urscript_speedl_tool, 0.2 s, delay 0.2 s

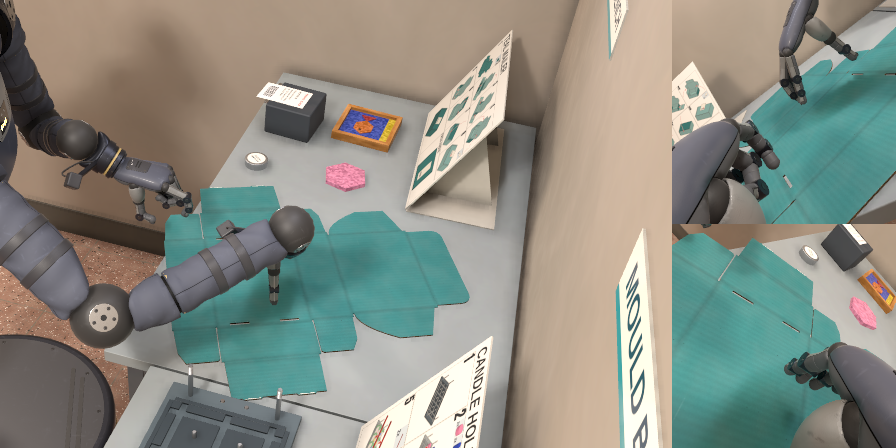R 1 1024 1132, 0 100 0, -4 0 100, 96, tips 15 -12 123, 21 106 124, 4 106 125, -13 107 122, -28 104 102. L -205 1015 1256, 40 92 -5, -91 40 11, 35, tips 15 -13 111, 15 -82 112, 6 -44 74, -10 -41 66, -22 -39 59. Base. Camera 1838, 7 62 78, 99 -11 0

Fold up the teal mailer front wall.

speedl(in_tool([0.000, 0.000, 0.000, 0.00, 0.00, 0.00]), a=5) # right
rq_move(0) # right
set_thumb([0.000, 0.000, 0.000]) # right
set_index([0.000, 0.000, 0.000]) # right
set_middle([0.000, 0.000, 0.000]) # right
set_ring([0.000, 0.000, 0.000]) # right
set_little([0.000, 0.000, 0.000]) # right
speedl(in_tool([0.000, 0.000, 0.000, 0.00, 0.00, 0.00]), a=5) # left
rq_move(161) # left
set_thumb([0.000, 0.000, 0.000]) # left
set_index([0.000, 0.000, 0.000]) # left
set_middle([0.000, 0.000, 0.000]) # left
set_ring([0.000, 0.000, 0.000]) # left
set_little([0.000, 0.000, 0.000]) # left
set_base([0.000, 0.000, 0.00])
